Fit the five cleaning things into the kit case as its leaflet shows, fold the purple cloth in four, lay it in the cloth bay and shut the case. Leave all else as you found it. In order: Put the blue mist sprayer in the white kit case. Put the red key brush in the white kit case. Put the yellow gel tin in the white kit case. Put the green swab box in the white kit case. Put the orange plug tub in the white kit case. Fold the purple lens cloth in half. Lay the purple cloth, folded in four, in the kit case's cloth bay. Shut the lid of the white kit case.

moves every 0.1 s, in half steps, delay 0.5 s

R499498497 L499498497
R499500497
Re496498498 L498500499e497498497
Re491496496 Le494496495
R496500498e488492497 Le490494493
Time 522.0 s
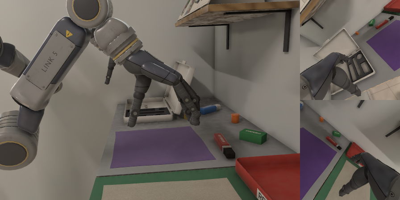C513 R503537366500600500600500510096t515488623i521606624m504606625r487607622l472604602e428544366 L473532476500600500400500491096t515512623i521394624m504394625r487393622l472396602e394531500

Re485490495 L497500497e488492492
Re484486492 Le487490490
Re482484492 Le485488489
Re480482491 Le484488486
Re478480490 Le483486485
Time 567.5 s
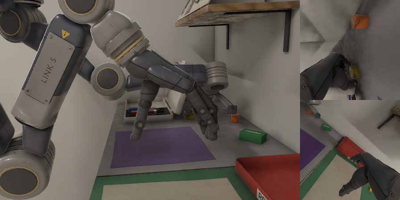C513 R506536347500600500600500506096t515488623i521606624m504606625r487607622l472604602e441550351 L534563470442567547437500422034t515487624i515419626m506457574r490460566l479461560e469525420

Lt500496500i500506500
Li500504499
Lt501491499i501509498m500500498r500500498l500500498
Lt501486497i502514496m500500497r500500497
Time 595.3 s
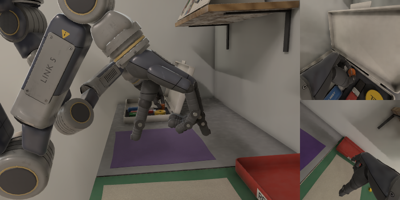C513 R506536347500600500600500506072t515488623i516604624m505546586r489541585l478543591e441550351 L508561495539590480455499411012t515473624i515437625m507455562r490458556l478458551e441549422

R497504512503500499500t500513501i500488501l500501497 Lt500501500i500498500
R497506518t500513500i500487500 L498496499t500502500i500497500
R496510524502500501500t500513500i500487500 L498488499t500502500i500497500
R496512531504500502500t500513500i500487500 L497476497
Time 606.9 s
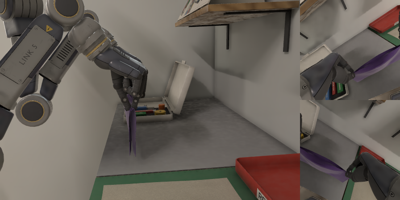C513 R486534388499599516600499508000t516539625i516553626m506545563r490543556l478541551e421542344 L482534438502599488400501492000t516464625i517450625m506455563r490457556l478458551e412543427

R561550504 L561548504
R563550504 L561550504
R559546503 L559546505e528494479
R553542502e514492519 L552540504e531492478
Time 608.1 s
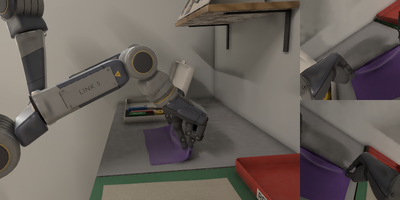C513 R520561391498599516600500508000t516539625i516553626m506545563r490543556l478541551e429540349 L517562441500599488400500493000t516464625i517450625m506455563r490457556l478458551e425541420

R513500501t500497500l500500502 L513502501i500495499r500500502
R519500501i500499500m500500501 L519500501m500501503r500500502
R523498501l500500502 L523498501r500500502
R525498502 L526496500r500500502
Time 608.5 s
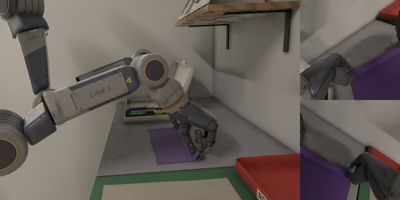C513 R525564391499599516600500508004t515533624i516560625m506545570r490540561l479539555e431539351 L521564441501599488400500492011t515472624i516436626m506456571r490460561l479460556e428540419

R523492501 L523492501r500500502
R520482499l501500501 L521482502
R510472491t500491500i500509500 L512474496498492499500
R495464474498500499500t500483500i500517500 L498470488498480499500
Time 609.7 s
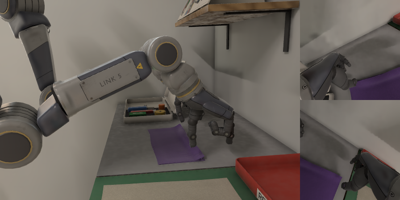C513 R530556382499599513600499508053t515501625i515594626m506544574r490540566l479539560e436537352 L529559439503599488404500473028t515483624i515424625m506457574r490460566l478461559e434537415

R458470413493500501500 L479498476498462499500
R463476426493500501500 L480500475498462499500
R473482445 L482500475500462500500
R483490467 L481498477500462500500
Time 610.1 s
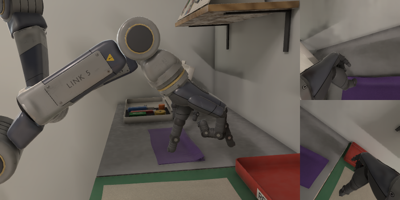C513 R521549361500600507600499507072t515488623i515606624m506544574r490540566l479539560e430541345 L525559434508599489415500447028t515483624i515424625m506457574r490460566l478461559e427538412

R491494485498500499500 L479498476498462499500
L479498476498462499500
L479498476500460500500
L479498476500460500500
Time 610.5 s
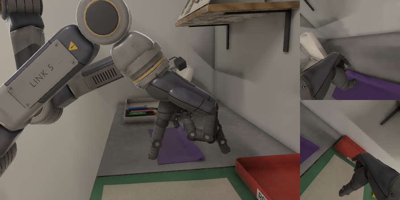C513 R512543342500600502600500506072t515488623i515606624m506544574r490540566l479539560e428542340 L521558428512599490434500425028t515483624i515424625m506457574r490460566l478461559e424538409

L479498476499462497500
L481498477499462497500
L481500477500464500500
L481502479500464500500
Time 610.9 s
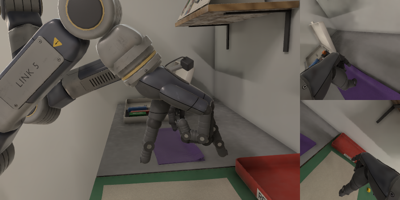C513 R510542337501600500600499506072t515488623i515606624m506544574r490540566l479539560e427542339 L517558423515599494459500409028t515483624i515424625m506457574r490460566l478461559e424536405

L485506485500472500500
L492510492500484500500e504490484
L496508498
hold
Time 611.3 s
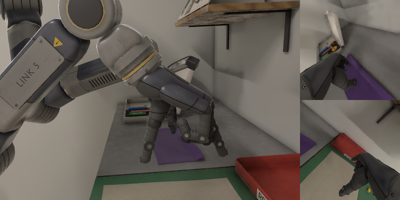C513 R510542337500600500600500506072t515488623i515606624m506544574r490540566l479539560e427542340 L513558418517598498487500401028t515483624i515424625m506457574r490460566l478461559e426533399

L497500501
hold
hold
hold
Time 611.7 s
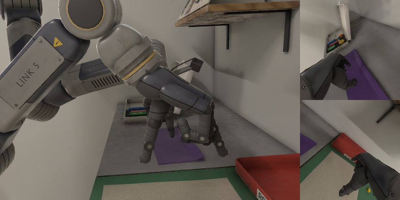C513 R510542337500600500600500506072t515488623i515606624m506544574r490540566l479539560e427542340 L510559415517598502507501400028t515483624i515424625m506457574r490460566l478461559e428530395

hold
hold
L497500503
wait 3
L502508501500498500500i500499500
L502518501
L502524501498496499500
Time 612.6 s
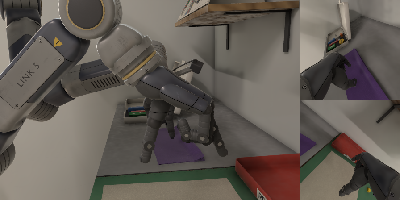C513 R510542337500600500600499506072t515488623i515606624m506544574r490540566l479539560e427542340 L510560415517598502508501400028t515483624i515424625m506457574r490460566l478461559e427530395

L502524501
L502518501500498500500
L500514500
hold
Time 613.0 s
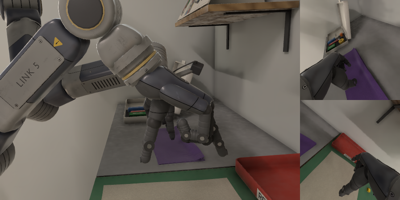C513 R510542337500600500600499506072t515488623i515606624m506544574r490540566l479539560e427542340 L510561415517598502508501400028t515483624i515424625m506457574r490460566l478461559e428530395

L497504501
hold
Lt500501501
Lt500497500i500503500
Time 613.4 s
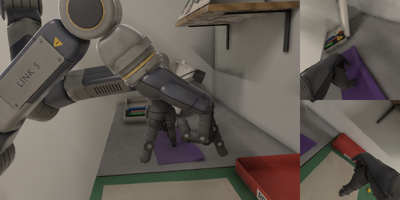C513 R510542337500600500600499506072t515488623i515606624m506544574r490540566l479539560e427542340 L511566415517598502510500401028t515483624i515423625m506457574r490460566l478461559e428531396

Lt500495500i500504500
Li500504500
Li500504500
Lt500496500i500504500
Lt500496500i500504500
Li500504500
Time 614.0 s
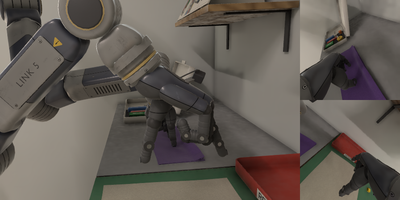C513 R510542337501600500600499506072t515488623i515606624m506544574r490540566l479539560e427542340 L511566415518598502510500401027t515483624i515424625m506457574r490460566l478461559e428531396

Lt500496500i500504500
Lt500496500i500504500
Li500504500
Lt500496500i500504500
Lt499496500i500504500
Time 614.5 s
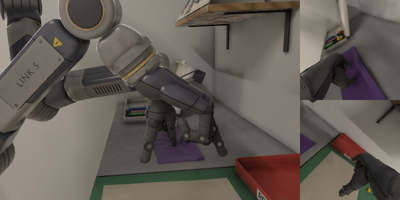C513 R510542337501600500600499506072t515488623i515606624m506544574r490540566l479539560e428542340 L511566415518598502510500401021t515479624i515428625m506457574r490460566l478461559e428531396

Lt499495500i500504500
Lt499495500i500505500
Lt499495500i500505500
Lt499495500i500505500
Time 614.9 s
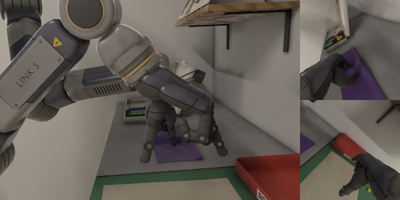C513 R510542337501600500600499506072t515488623i515606624m506544574r490540566l479539560e428542340 L511566415518598502510500401016t516476624i515432625m506457574r490460566l478461559e428531396

Lt499495500i500505500
Lt500495500i501505500
Lt500494500i501506500
Lt500493500i501506500
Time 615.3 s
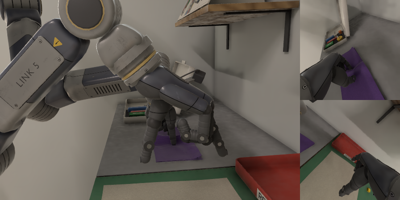C513 R510542337501600500600499506072t515488623i515606624m506544574r490540566l479539560e428542340 L511566415518598502510500401010t516472625i515437625m506457574r490460566l478461559e428531396

Lt499493499i501506499
Lt499493499i501507498
Lt499493499i501507498
Lt499498499
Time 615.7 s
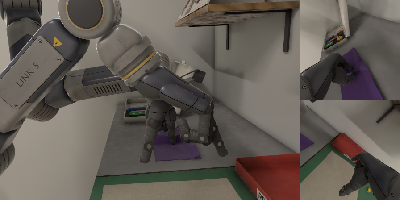C513 R510542337501600500600499506072t515488623i515606624m506544574r490540566l479539560e428542340 L511566415518598502510500401004t516468625i516441626m506457574r490460566l478461559e428531396

Lt500490497i501508497m500500499r500500499
Lt501482494i503516494m500500497r500500497l501499498
Lt501476490i504522490
Lm500500497r500500497l501499497
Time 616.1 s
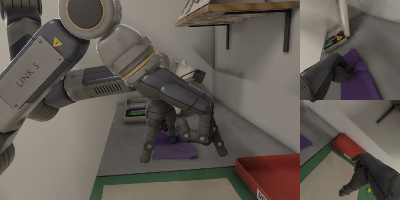C513 R510542337501600500600499506072t515488623i515606624m506544574r490540566l479539560e428542340 L511566415518598502510500401000t516463625i517447626m506457574r490460566l478461559e428531396

Lm500500497r500500497
Lt501478491m500500497l500500498
Lm500500497r500500497l500500498
L496502500m500500497l500500498
L496492500m500500497r500499497l500499498
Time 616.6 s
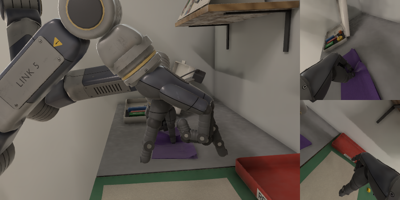C513 R510542337501600500600499506072t515488623i515606624m506544574r490540566l479539560e428542340 L511566415518598502510500401000t517461625i519448626m506457572r490460564l479460558e428531396

L497476501m500500497r500499497l500499498
L497458501m500500497l500499498
R498498499 L497450501m500499498r500499498l500499498
L497456501m500499498
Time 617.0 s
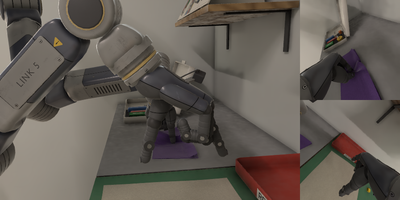C513 R510542337501600500600499506072t515488623i515606624m506544574r490540566l479539560e428542340 L511566415518598502510500401000t516462625i517448626m507457568r490460561l479460555e428531396

L499466502m500499499r500499499
L499480502m500499499r499499499
hold
Lr500499499
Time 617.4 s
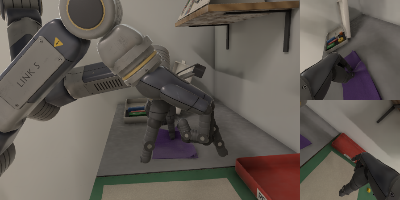C513 R510542337500600500600500506072t515488623i515606624m506544574r490540566l479539560e428542340 L511561415517598502510500401000t515462625i517448626m507457565r490459558l478459552e429530395

hold
Lr500499500
hold
hold
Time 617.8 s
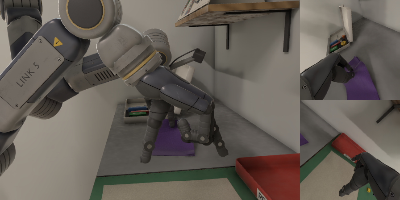C513 R510542337500600500600499506072t515488623i515606624m506544574r490540566l479539560e428542340 L511554415517598502510500401000t515462625i517448626m507455563r490458556l478458551e430528393

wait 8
L497486501
L497470503
L490452513e504486484
L483442525500502500500e498480473
L473454545e487486475
L463472563503502499500e480502492
L458482571504504500500e479516513
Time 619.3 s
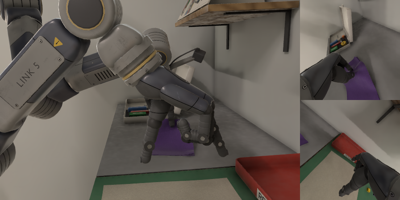C513 R510542337500600500600500506072t515488623i515606624m506544574r490540566l479539560e428542340 L511553415517598502510500401000t515462625i517448626m507455563r490457556l478458551e431528393

L459486574
L463490574504502502500
L469494576504502502500
L475498581504502500500
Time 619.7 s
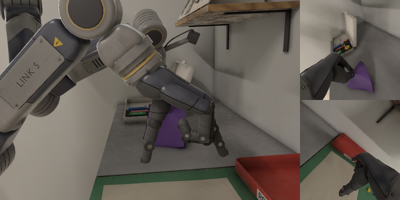C513 R510542337500600500600499506072t515488623i515606624m506544574r490540566l479539560e427542340 L508543420517598502509500400000t515462625i517448626m507455563r490457556l478458551e430525389

L483502584
L489506584504500500500
L491508585504500500500e513508521
L493510586504500500500
